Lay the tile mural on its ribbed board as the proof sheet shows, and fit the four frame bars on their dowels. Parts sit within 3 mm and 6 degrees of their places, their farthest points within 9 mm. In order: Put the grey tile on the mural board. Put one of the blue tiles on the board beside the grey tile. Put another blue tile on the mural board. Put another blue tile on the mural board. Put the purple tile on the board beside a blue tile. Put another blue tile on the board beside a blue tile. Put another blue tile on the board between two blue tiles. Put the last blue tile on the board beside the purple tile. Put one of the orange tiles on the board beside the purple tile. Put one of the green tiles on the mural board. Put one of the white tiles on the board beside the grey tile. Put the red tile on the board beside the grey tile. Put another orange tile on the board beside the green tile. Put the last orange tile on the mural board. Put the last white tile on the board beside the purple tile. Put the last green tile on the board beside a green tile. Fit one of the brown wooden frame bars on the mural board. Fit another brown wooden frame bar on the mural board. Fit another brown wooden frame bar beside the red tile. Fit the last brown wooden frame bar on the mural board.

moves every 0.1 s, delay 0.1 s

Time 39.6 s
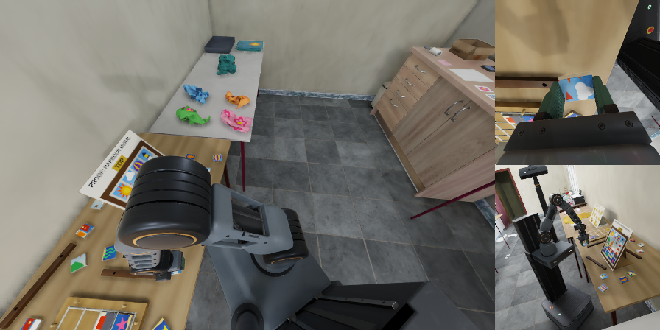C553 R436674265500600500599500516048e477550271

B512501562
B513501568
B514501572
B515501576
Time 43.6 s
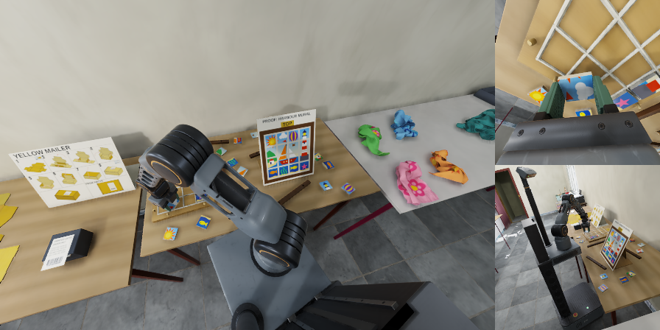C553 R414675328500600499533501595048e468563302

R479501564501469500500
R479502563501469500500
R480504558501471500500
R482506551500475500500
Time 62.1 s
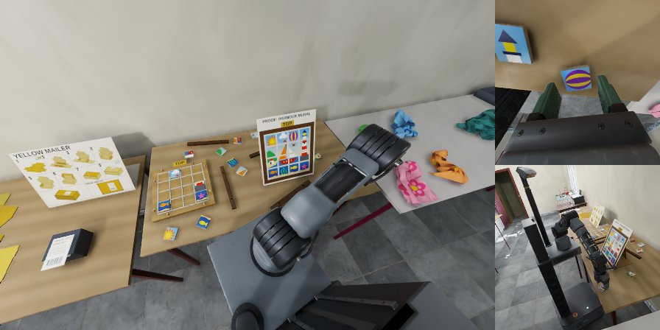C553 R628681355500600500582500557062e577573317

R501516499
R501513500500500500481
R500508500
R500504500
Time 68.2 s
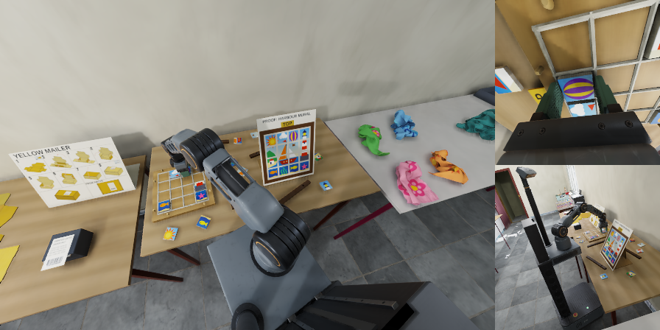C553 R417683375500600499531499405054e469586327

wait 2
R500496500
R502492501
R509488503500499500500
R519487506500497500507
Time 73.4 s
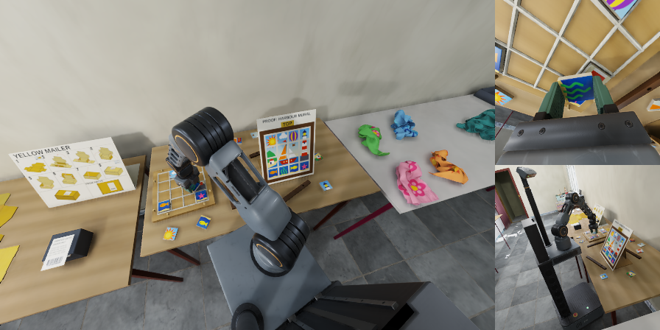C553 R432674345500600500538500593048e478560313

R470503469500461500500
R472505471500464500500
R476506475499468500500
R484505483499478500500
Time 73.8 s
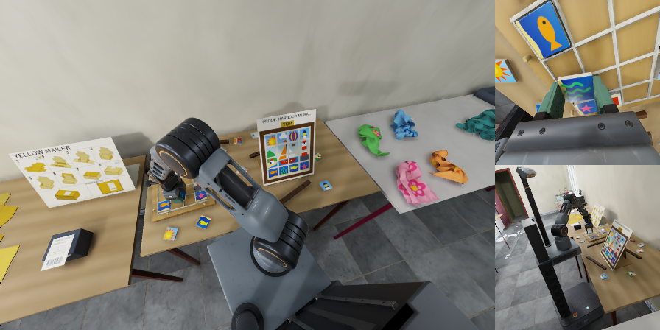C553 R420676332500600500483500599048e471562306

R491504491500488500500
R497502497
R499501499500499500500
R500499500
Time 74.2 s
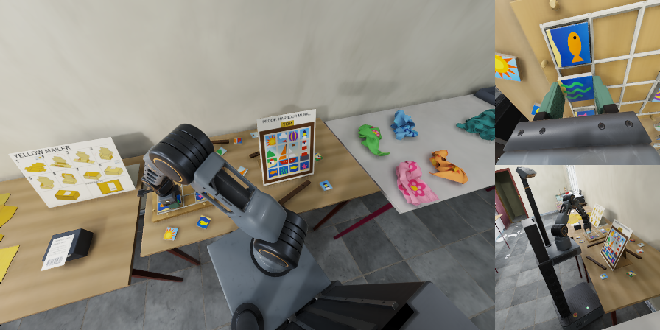C553 R417678329500600500467500595048e468564304

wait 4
R501505501500501500500
R501510501
R500512501500501500500
R500510500
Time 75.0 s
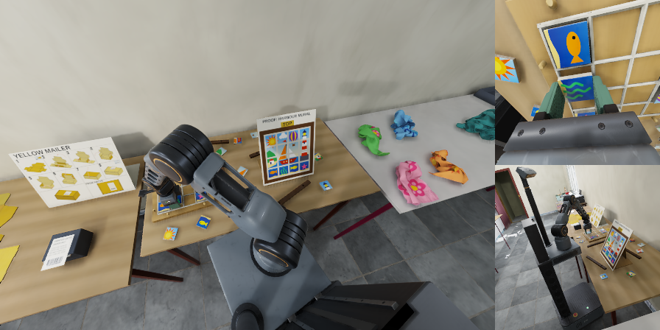C553 R417680329500600500468500595048e467566305

R500506500
R500503500500500500510
R500501500500500500506
hold
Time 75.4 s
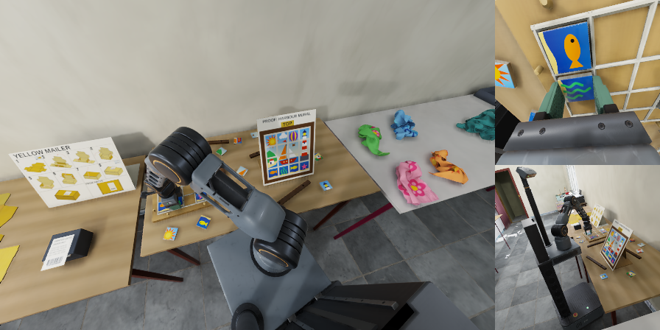C553 R417683329500600500469500595048e466567305

hold
hold
hold
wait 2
R500497500
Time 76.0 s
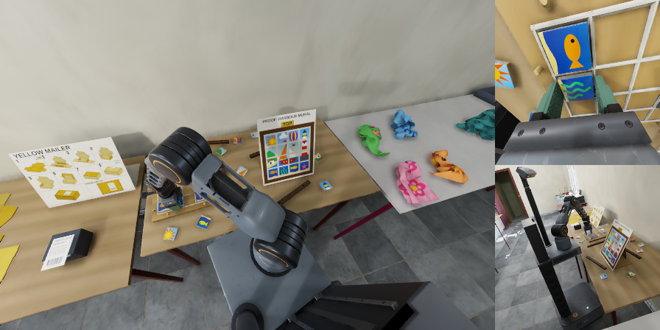C553 R417683329500600500469500595054e466567305

R501493499500501500500
R506489496500503500500
R514487491500507500508
R528488483500514500500
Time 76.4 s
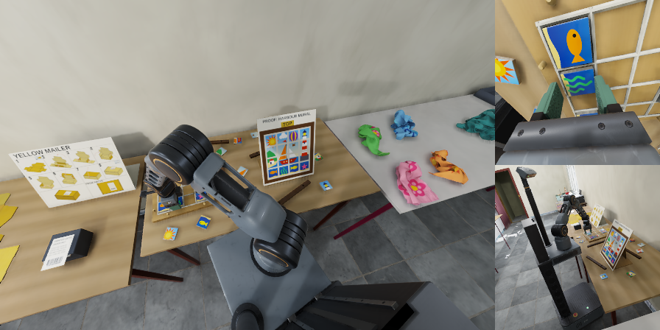C553 R419679328500600500472500596054e467565304

R540491476500521500500
R547498471500525500500
R548503470500525500500
R546507471499524500500
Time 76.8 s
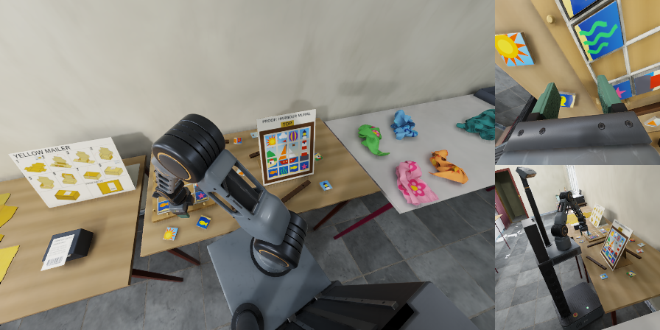C553 R436677318500600500503500600062e475555300

R541508475499521500500
R528508483500515500500
R515506490500508500500
R506503496
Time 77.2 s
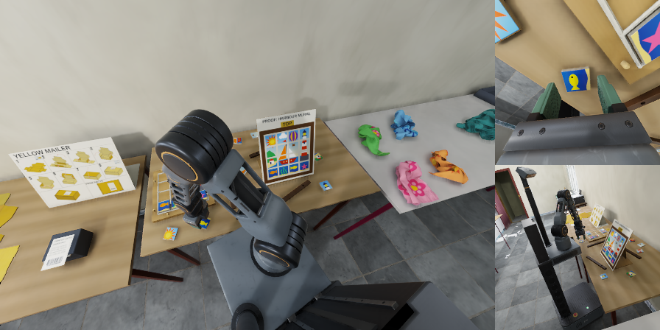C553 R451680309500600500529500596062e479551296

R502501499500501500500
hold
hold
hold
R499507501500501500500
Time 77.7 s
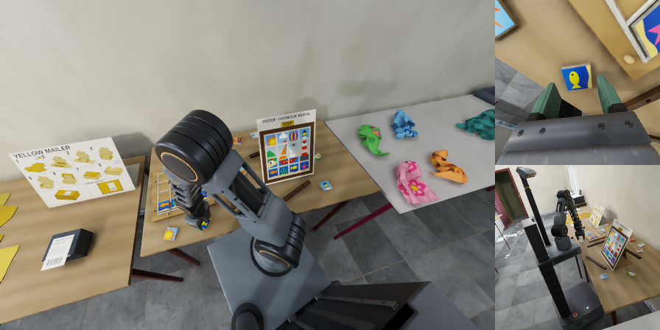C553 R452680308500600500531500595062e479551296

R499514501500502500500
R499516501
R500513500500501500481
R501508500
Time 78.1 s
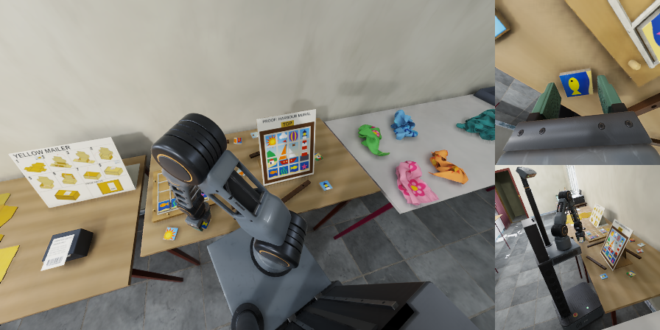C553 R451686309500600500533500595062e475555298

hold
hold
R500500500
hold
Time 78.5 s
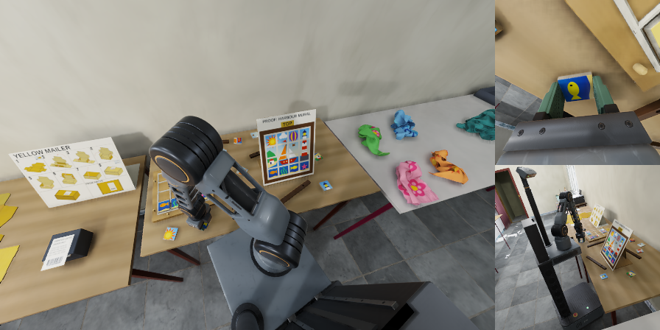C553 R451687309500600500533500594049e474556299

hold
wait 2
R500494500500501500500
R499487501500504500500
R497479504500512500500
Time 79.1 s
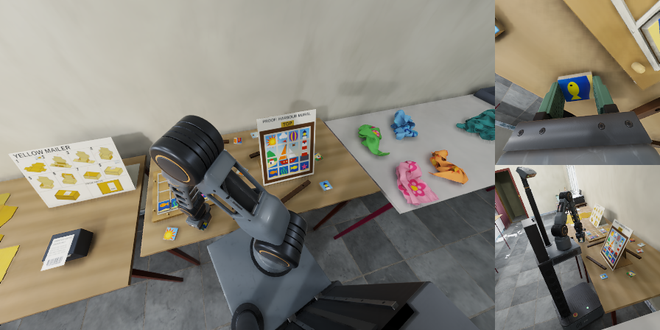C553 R451685309500600500534500594048e475555298

R494474508499520500500
R491477511499529500500
R490483513500535500500
R489491514500538500500
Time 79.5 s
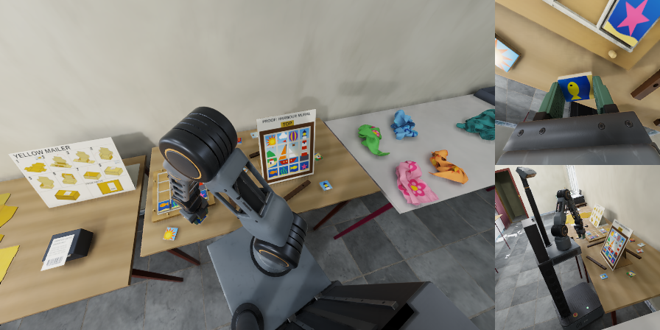C553 R448676312500600500564501577048e481549297

R489496514500538500500
R489500514500538500500
R489500514500539500500
R489500514500539500500
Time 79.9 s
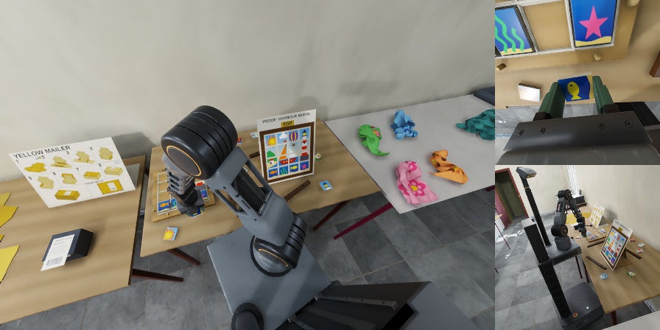C553 R443675318500600500595500531048e481550298

R489500514500538500500
R489500513500538500500
R489499514501539500500
R489499514501539500500
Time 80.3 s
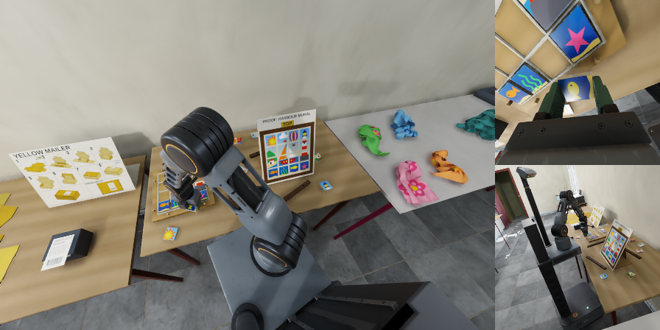C553 R439675324500600500597500475048e479553301

R489500514500538501500
R489501513500538501500
R489503513500538500500
R490505513500536500500
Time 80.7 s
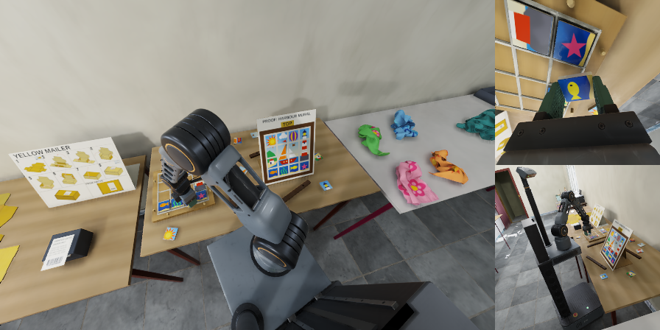C553 R434675329500600500568500427048e477555304

R491506512500531500500
R494504508500521500500
R497503504500512500500
hold
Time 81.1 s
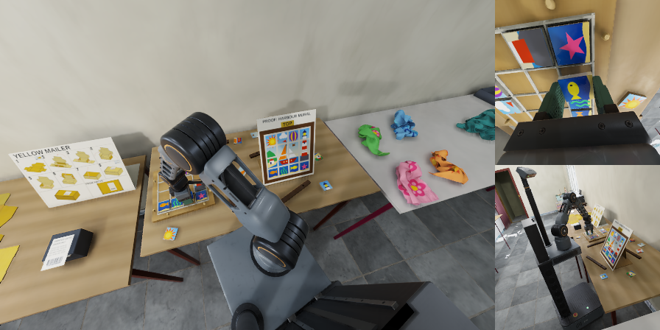C553 R430677334500600500534500406048e474559307

R500501500
R500500499500500500500
hold
R500500500
hold
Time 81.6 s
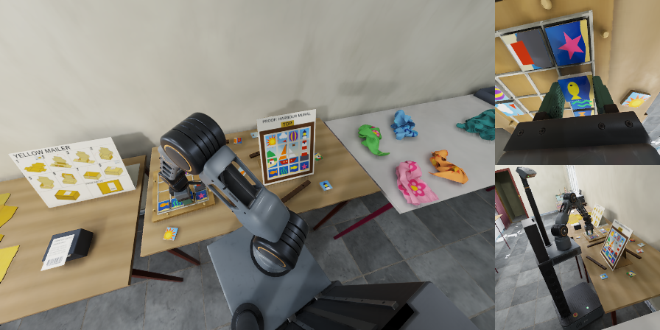C553 R430678334500600500533500406048e474559307

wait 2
R501504500500501500500
R502509500500502500500
R502511500
R501510500
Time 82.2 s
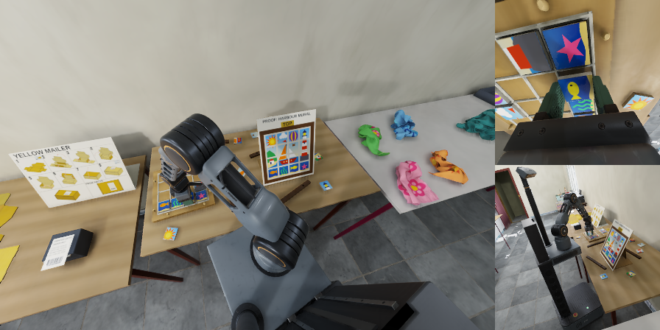C553 R431680334500600500531500405048e473561308

R500507500
R500503500500500500510
R500500500500500500506
R500500500
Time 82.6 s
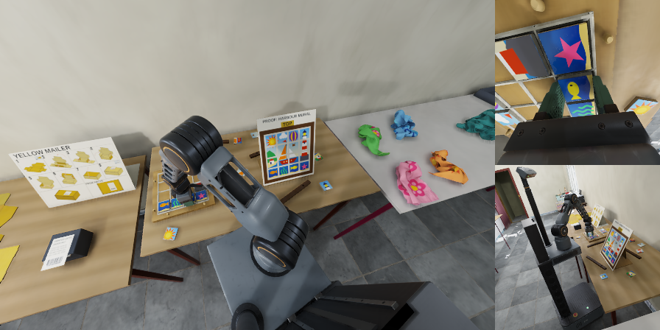C553 R431683334500600500531499405048e472562309

hold
hold
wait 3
R500497500
R502493501
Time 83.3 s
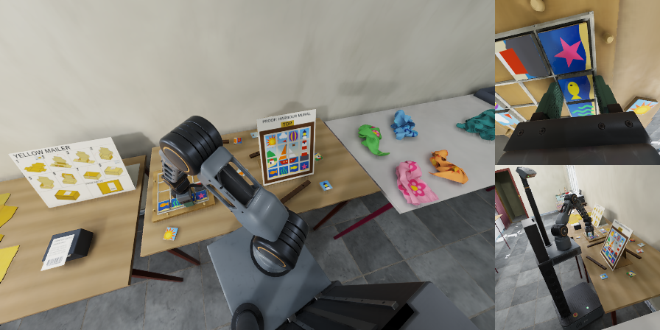C553 R431683334500600500531500405054e472562309

R509489502
R520487503500501500508
R539488505
R556491507500500500500
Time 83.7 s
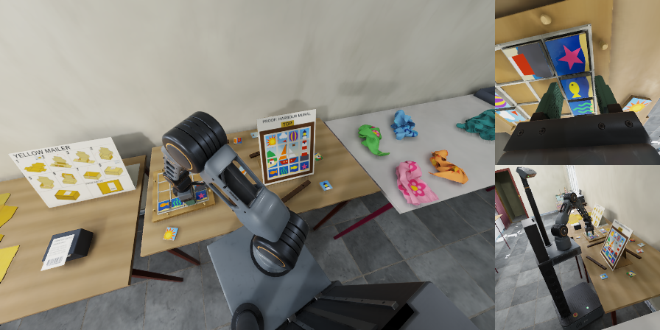C553 R435679334500600500531500405054e476559308

R567495508
R570499509
R572501509
R572501509
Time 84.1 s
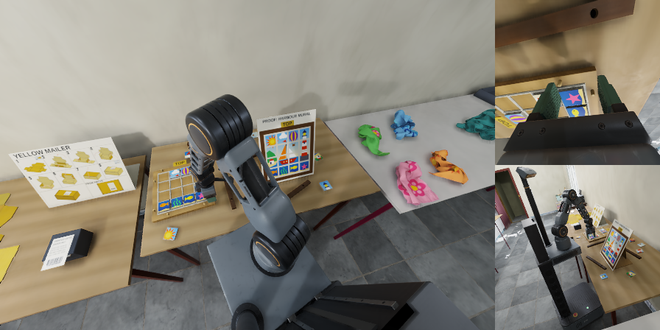C553 R461676338500600500531500405062e489551311

R572500509
R572500509
R573500510
R573501509500499499500
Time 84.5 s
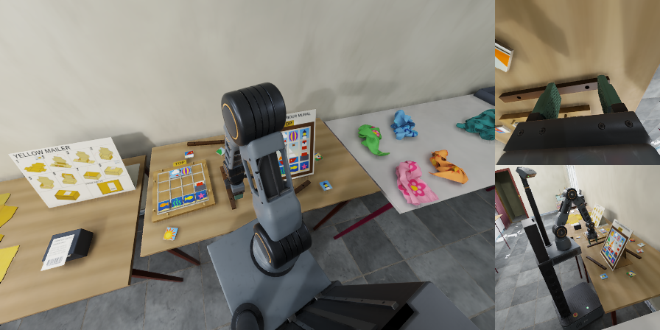C553 R491676342499600500531500405062e505547315

R573501510
R573500509
R573500510
R573500510
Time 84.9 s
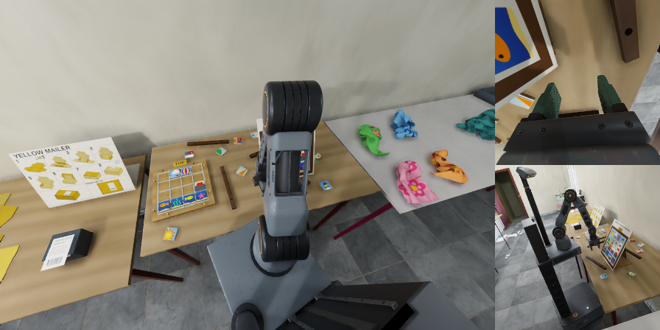C553 R521676347499600500531500405062e522546318

R573500510
R573500509
R573500509
R573501510
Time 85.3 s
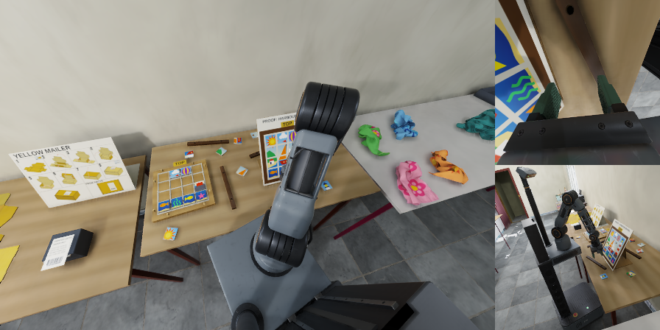C553 R551676351499600500531500405062e539549318

R573502510
R573504509
R568507509
R560508508
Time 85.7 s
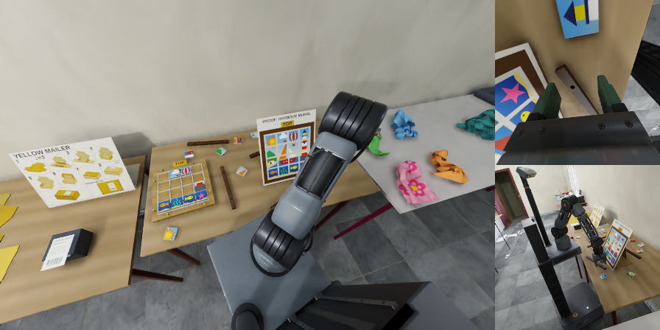C553 R585677356499600500531500405062e558557319

R542508506
R523506503
R509503502
hold
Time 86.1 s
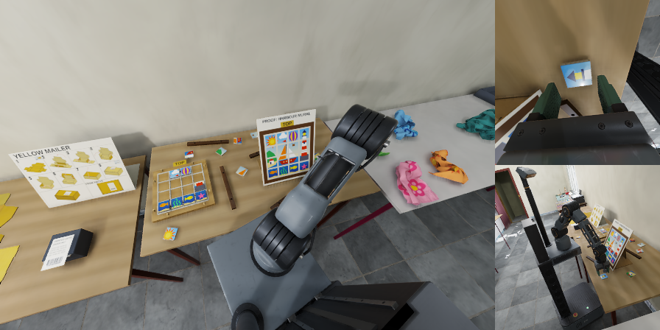C553 R600680358499600500532500405062e564563320

hold
hold
R500500500
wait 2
R501508500
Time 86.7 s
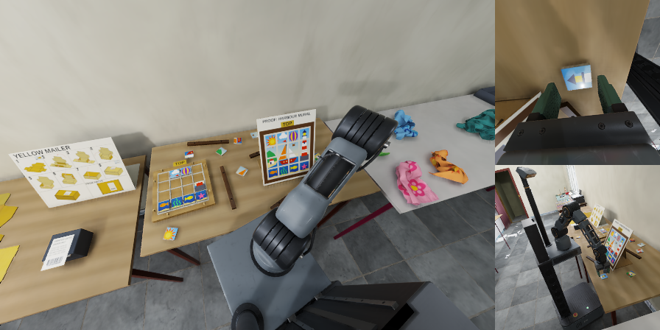C553 R601680358500600500532500405062e565563320

R501515501500501500500
R501517501
R500513501500501500481
R500508499
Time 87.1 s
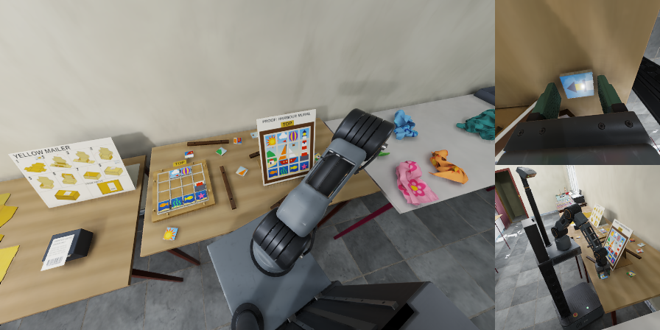C553 R601686358500600500531500405062e567566322

R500503500
R500501500
hold
hold
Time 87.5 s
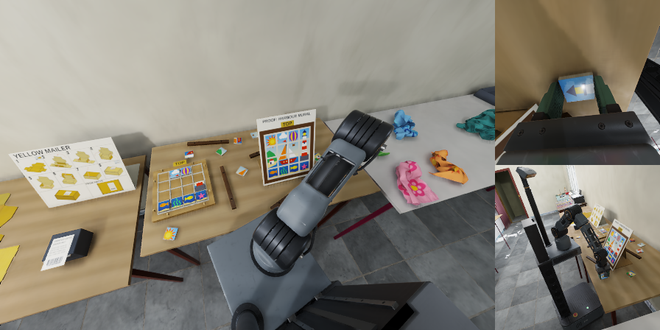C553 R601687358500600500530500405049e567568323

hold
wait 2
R498494499
R494486497
R482478490
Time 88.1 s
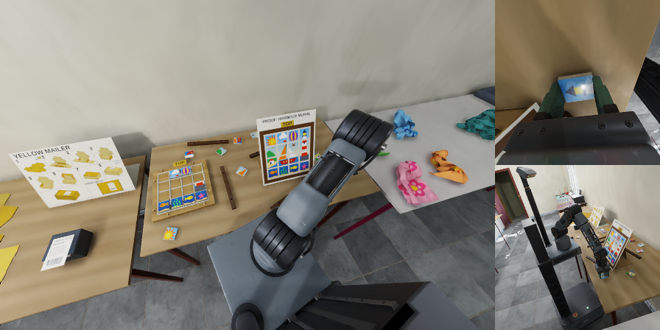C553 R600686358500600500530500405048e567567322

R469474483
R454477477
R443483476500499500500
R438491479
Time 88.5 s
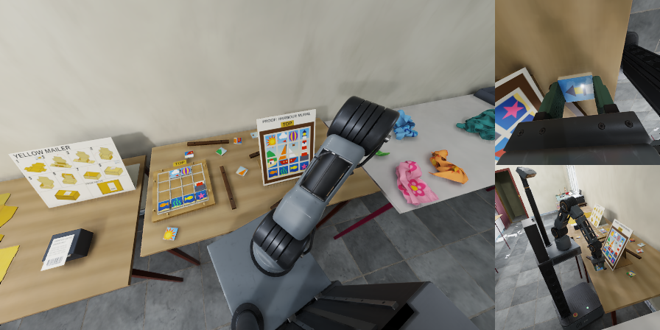C553 R582676349500600501531500405048e554552315

R436497484
R434500490
R433501495
R433501500
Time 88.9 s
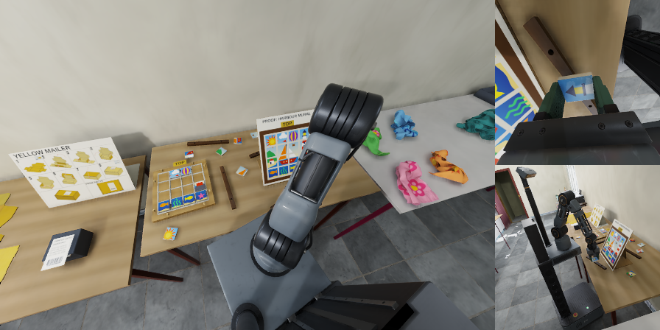C553 R558675344501600500531500405048e544547313

R433500506
R433500511
R434500515500499501500
R435500519
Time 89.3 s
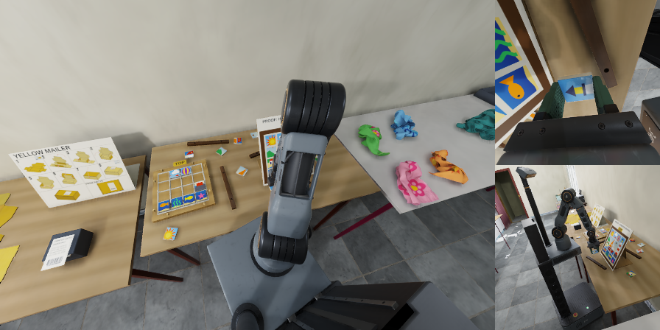C553 R530675346501600500531500405048e529545315

R435500522
R436500524
R436500525
R437500527
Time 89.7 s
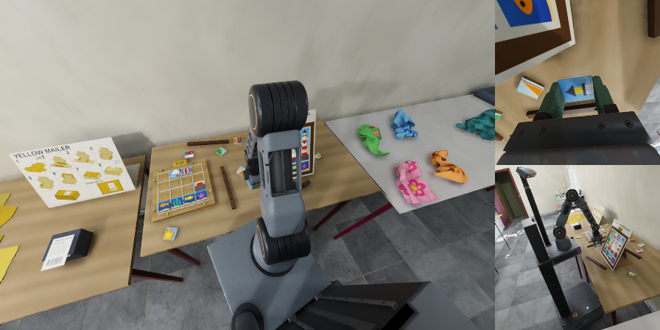C553 R504675354501600500532499405048e514547318

R437500528
R437500528
R437500528
R437500527
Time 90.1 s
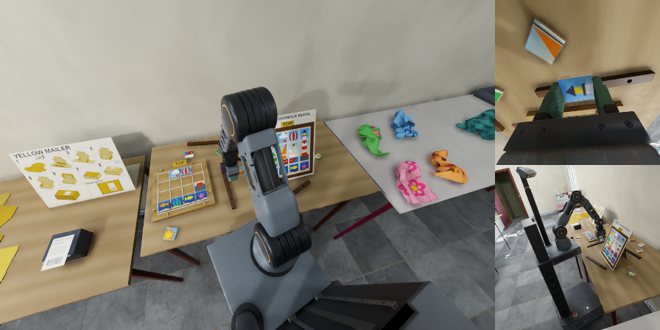C553 R477675365501600499532499405048e501553322

R437500526
R436501524
R436503522501499501500
R439505518
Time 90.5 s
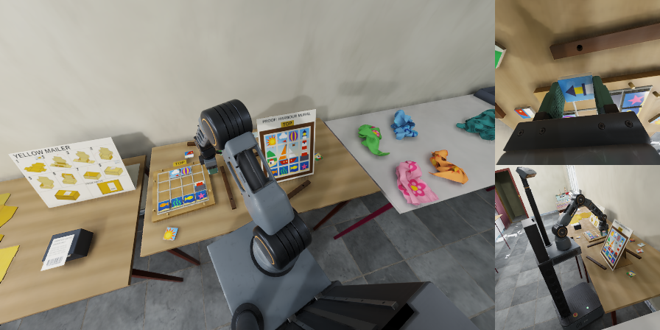C553 R451675374500600499532499405048e488563326

R446506513
R462506508
R479504505
R492502503
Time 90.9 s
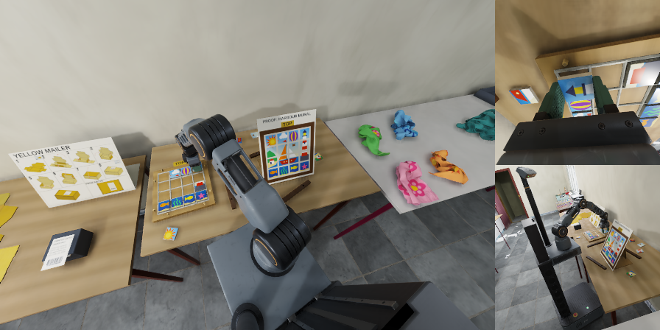C553 R432678379500600500533500405048e478575328

R497501501500500500500
hold
hold
hold
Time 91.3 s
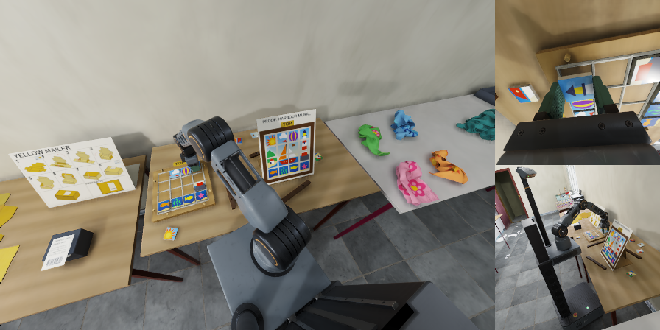C553 R430678379500600500533500405048e476577329

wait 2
R501505500500501500500
R501509500
R501511500500501500500
R500510500
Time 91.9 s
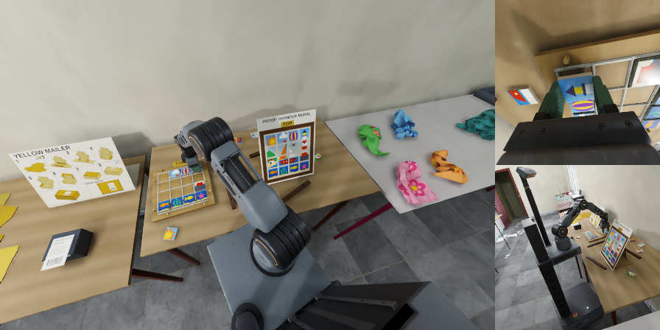C553 R430680379500600500532500405048e476578329

R500507500
R500503500500500500510
R500501500500500500506
hold
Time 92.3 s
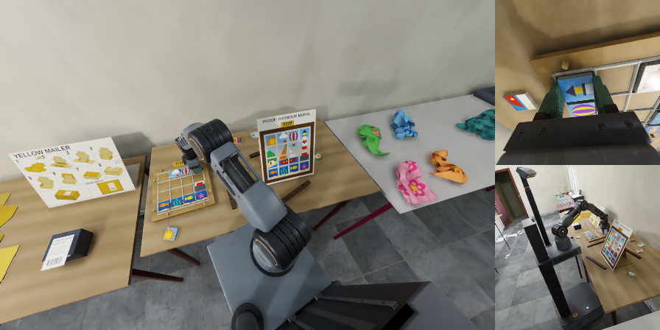C553 R430683379500600500531500405048e475580330

hold
hold
hold
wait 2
R500496500
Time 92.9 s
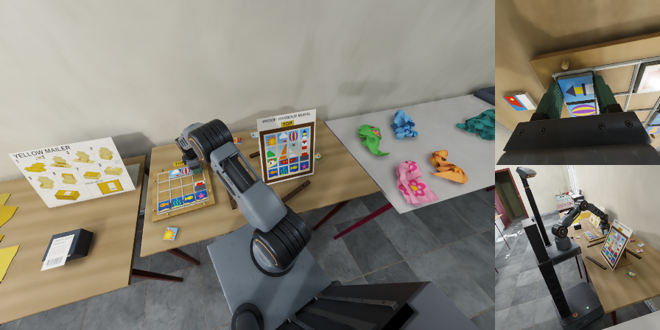C553 R430683379500600500531500405054e475580330

R502492500
R509488500500497500500
R520486500500493500508
R538488500500487500500
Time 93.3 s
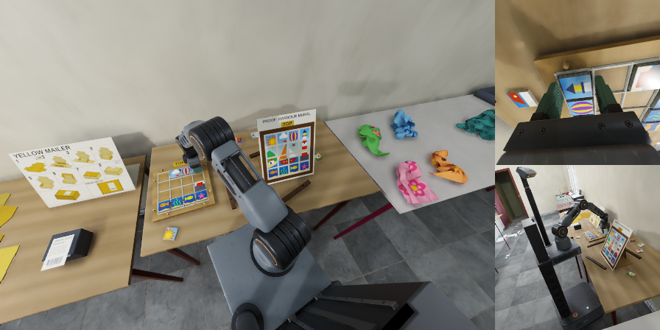C553 R433679379500600500534500406054e477578329

R554491499500481500500
R564495499500478500500
R568498499500476500500
R569503498499475499500
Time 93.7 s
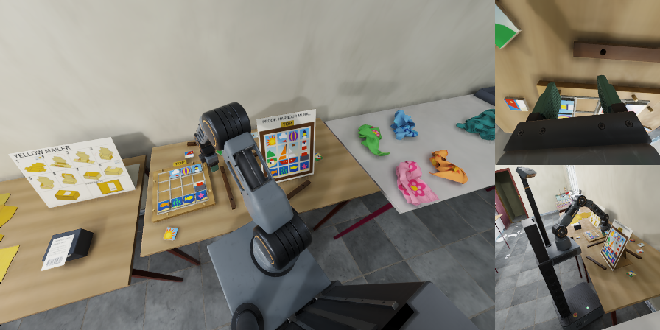C553 R456676379499600500559501419062e487567329

R568505498499476499500
R564507499500478499500
R556509499500480499500
R539508499500486499500
